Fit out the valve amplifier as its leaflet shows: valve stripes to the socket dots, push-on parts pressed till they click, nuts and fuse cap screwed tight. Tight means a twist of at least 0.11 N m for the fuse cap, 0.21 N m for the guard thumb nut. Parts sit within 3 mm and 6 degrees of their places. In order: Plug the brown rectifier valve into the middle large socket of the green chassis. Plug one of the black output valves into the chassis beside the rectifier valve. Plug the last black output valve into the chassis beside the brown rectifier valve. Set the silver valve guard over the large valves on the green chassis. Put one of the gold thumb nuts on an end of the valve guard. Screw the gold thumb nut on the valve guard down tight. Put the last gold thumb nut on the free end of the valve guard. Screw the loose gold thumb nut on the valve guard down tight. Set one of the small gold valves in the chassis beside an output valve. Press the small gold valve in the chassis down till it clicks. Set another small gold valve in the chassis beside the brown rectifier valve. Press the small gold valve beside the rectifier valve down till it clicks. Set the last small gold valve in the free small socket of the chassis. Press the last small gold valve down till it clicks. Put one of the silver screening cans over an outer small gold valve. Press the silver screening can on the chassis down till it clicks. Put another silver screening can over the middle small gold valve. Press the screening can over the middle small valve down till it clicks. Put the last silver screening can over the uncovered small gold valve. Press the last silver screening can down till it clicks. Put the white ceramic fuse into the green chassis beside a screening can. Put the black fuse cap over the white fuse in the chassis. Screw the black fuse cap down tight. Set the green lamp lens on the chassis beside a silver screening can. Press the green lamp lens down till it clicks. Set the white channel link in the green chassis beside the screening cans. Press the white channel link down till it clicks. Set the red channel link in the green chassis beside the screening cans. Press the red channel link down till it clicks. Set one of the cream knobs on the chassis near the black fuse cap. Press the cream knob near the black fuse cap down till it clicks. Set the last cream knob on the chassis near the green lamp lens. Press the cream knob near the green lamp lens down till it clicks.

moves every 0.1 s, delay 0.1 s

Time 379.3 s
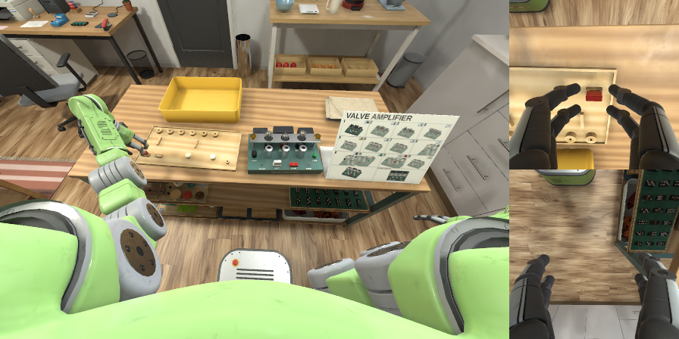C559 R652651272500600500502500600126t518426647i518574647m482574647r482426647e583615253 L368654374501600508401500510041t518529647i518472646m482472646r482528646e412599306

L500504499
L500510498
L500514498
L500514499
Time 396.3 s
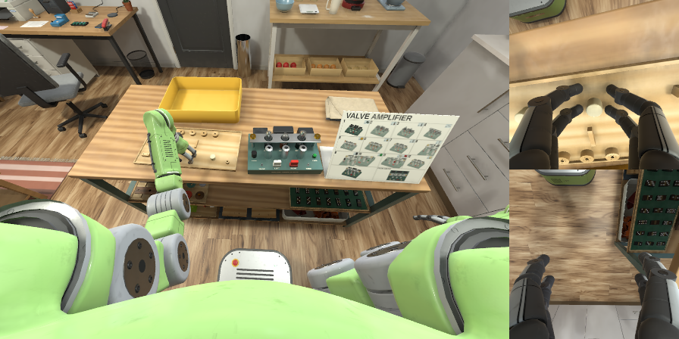C559 R652651272500600500502500600126t518426647i518574647m482574647r482426647e583615253 L421667370502600508404500527034t518525646i518475646m482475647r482525647e440620293

hold
hold
Lt500495500i500504500m500505500r500495500
hold
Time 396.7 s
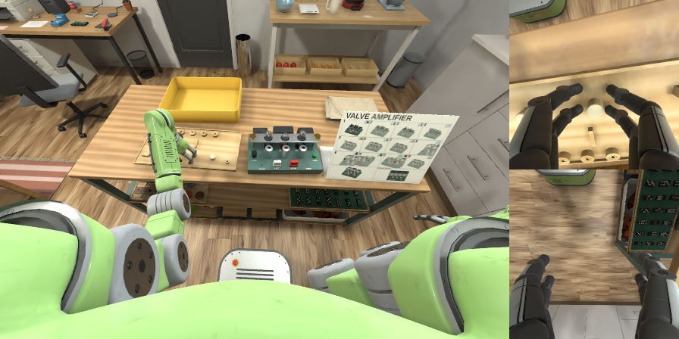C559 R652651272500600500502500600126t518426647i518574647m482574647r482426647e583615253 L421667370502600508404500527033t518525646i518475646m482475647r482525647e440620293

Li500504500m500505500r500495500
Li500503499m500504499r500496499
Lt500491497i500513496m500514495r500486495
Lt500485494i500521492m500522491r500478491
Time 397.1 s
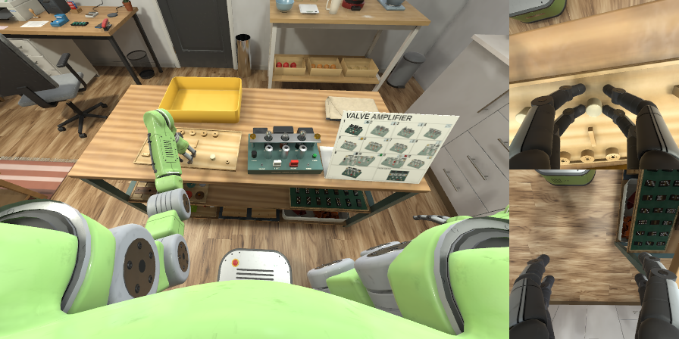C559 R652651272500600500502500600126t518426647i518574647m482574647r482426647e583615253 L421667370502600508404500527024t518520646i518480646m482480647r482521647e440620293

Lt500486494i500520492m500523490r500477490
Lt500506503i500492504m500500501r500500501
L499497499i500486506r500500501
L499492499
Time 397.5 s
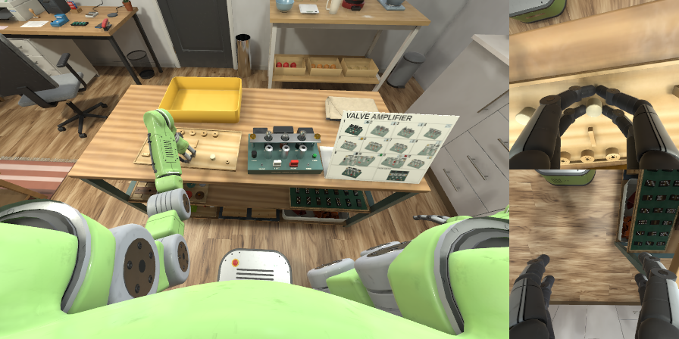C559 R652651272500600500502500600126t518426647i518574647m482574647r482426647e583615253 L421667370502600508404500527005t518512644i518491643m482481647r482520646e440620293

L500484499r500498500
L500475499m500502500
L500476500r500497500
Lm500503499
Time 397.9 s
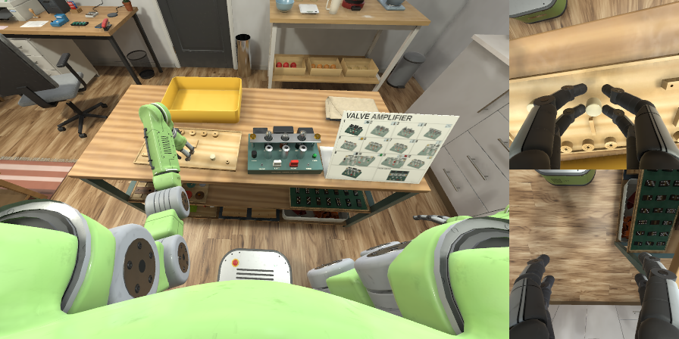C559 R652651272500600500502500600126t518426647i518574647m482574647r482426647e583615253 L421659370502600509404500527021t518518647i518482646m482479647r482520647e440617293

L500497499r500497499
L499499499m500504499r500497499
Lm500504499r500496499
L499500499r500496499
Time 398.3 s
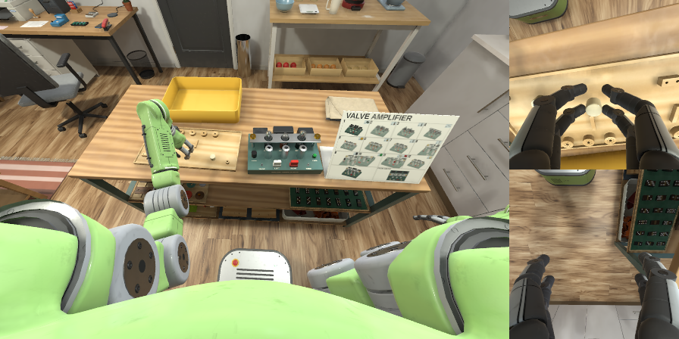C559 R652651272500600500502500600126t518426647i518574647m482574647r482426647e583615253 L421657370502600508404500527021t518518647i518482646m482480647r482520647e440616294

L500499499r500496498
L506485498m500504498
L514469496m500505498r500496498
L527464494500501500500r500495498
L540469491
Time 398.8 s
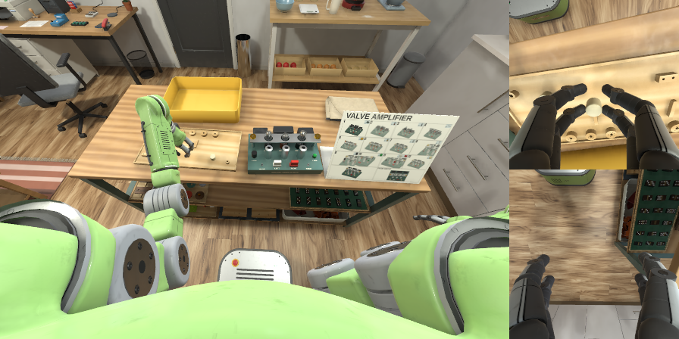C559 R652651272500600500502500600126t518426647i518574647m482574647r482426647e583615252 L424651370502600508404500527021t518518647i518482646m482480647r482520647e441613294

L548476489499501500500r500495499
L551482489499502499500r500495499
L553488489m500505499
L553492488500502499500m500506499r500494499
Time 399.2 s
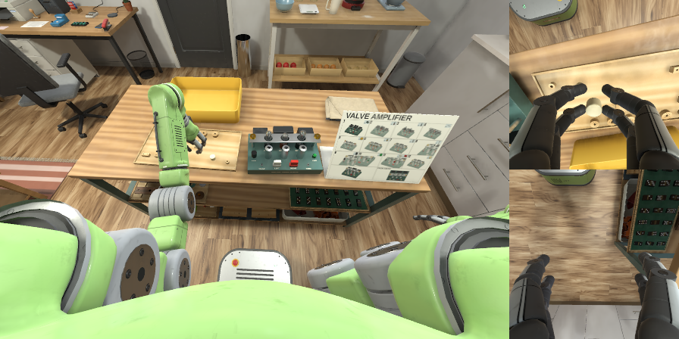C559 R652651273500600500502500600126t518426647i518574647m482574647r482426647e582615253 L443640366502600508404499529021t518518647i518482646m482480647r482520647e448609290

L554495488
L554497488499502500500m500506498
L554500488r500494498
L553502488500502499500m500506498
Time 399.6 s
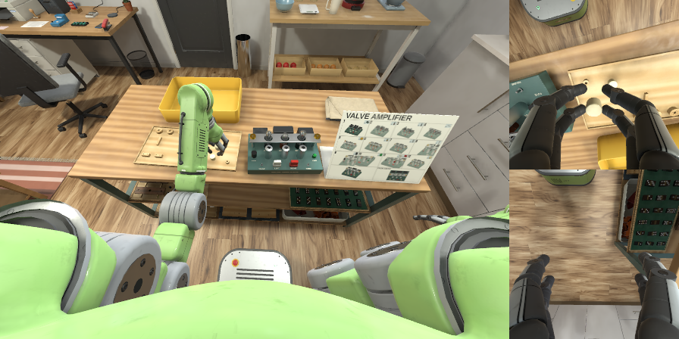C559 R652651273500600500502500600126t518426647i518574647m482574647r482426647e582615253 L466637361502600508405499531021t518518647i518482646m482480647r482520647e457608287

L552505488m500506498r500493498
L552506488500502499500
L551509488r500493498
L550513488500501499500m500507498
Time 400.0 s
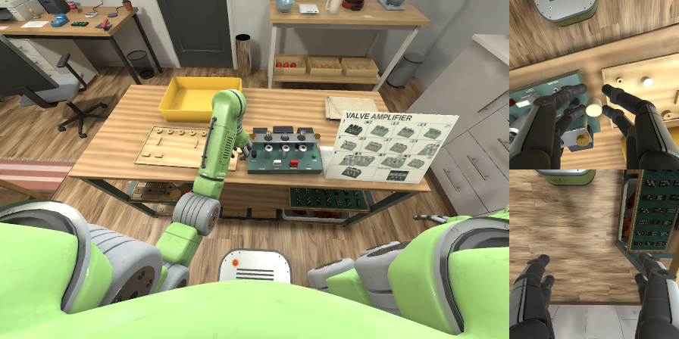C559 R652651273500600500502500600126t518426647i518574647m482574647r482426647e582615253 L489640356502600508406499533021t518518647i518482646m482481647r482520647e465611285

L542520490500501499500
L532526492
L517520495500501499500
L505507498r500492497
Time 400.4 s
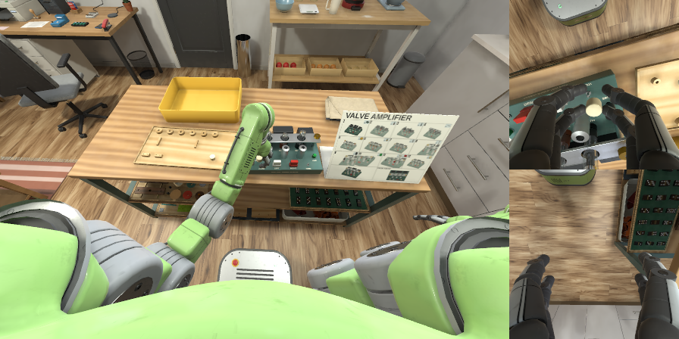C559 R652651273500600500502500600126t518426647i518574647m482574647r482426647e582615253 L508648351502600508406499535021t518518647i518482646m482481647r482520647e472618285

hold
hold
hold
Lm500508498
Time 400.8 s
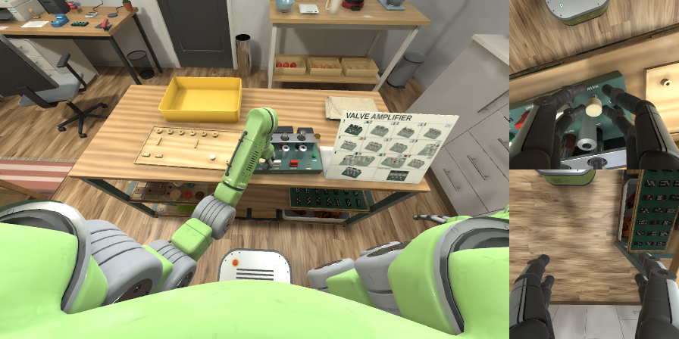C559 R652651273500600500502500600126t518426647i518574647m482574647r482426647e582615253 L510650351502600508406499535021t518518647i518482646m482480647r482519647e473619285

hold
L498500500
Lm500509497
Lr500492498
hold
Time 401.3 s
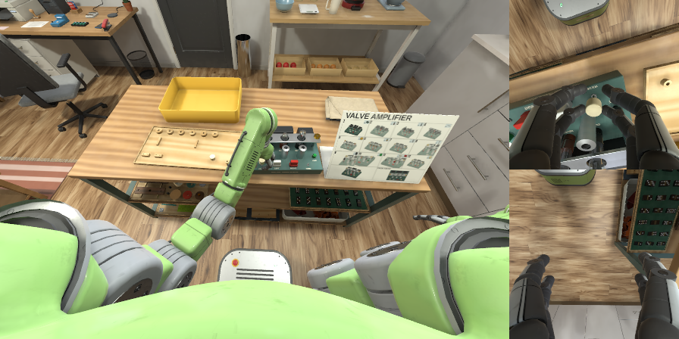C559 R652651273500600500502500600126t518426647i518574647m482574647r482426647e582615253 L509650351502600508406500535021t518518647i518482646m482480647r482519646e473620285

hold
hold
L499502499m500509497
L499504499r500491497
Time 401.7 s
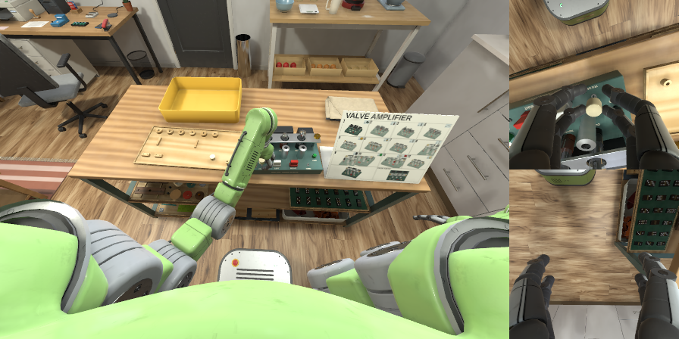C559 R652651273500600500502500600126t518426647i518574647m482574647r482426647e582615253 L509650351502600508406500535021t518518647i518482646m482481647r482519647e473620285

L499505499
L500505499
L499505499
L499504499
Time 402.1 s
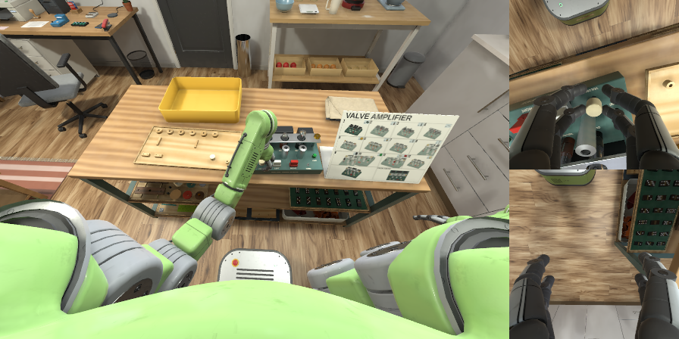C559 R652651273500600500502500600126t518426647i518574647m482574647r482426647e582615253 L509653351502600508406500535021t518518647i518482646m482481647r482519647e473621285

L499504499
L499503499r500490497
hold
L499500499m500510497
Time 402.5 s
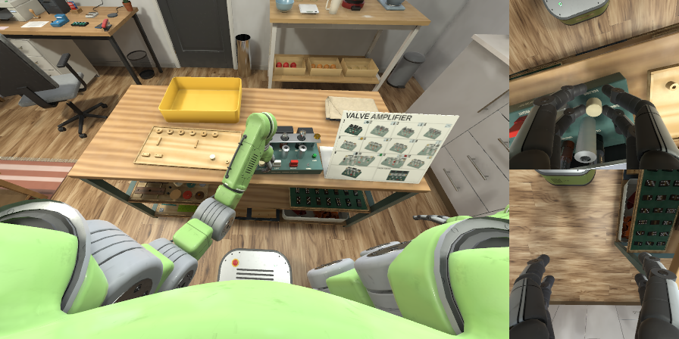C559 R652651273500600500502500600126t518426647i518574647m482574647r482426647e582615253 L509655351502600508406500535021t518518647i518482646m482481647r482519647e472622285

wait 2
Lt500503500i500497500m500507497r500492497
Lt500506499i500494500m500503497r500497497
Lt500506500m500502498r500498497
Lm500501498r500499498
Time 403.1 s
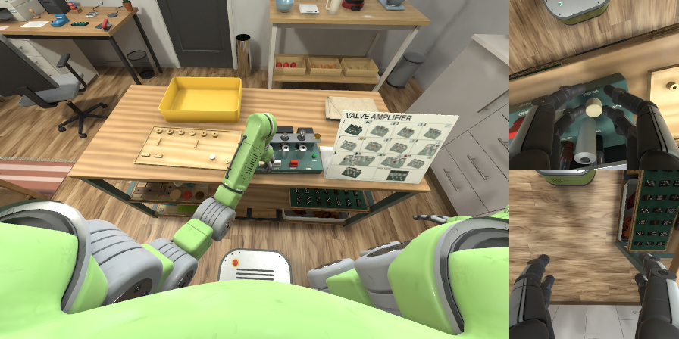C559 R652651273500600500502500600126t518426647i518574647m482574647r482426647e582615253 L509655351502600508406500535028t518522646i518478646m482480646r482520646e472623285

Lm500501499r500499499
Lm500500499r500499500
L499499499m500499500r500501500
L499497499m500499501
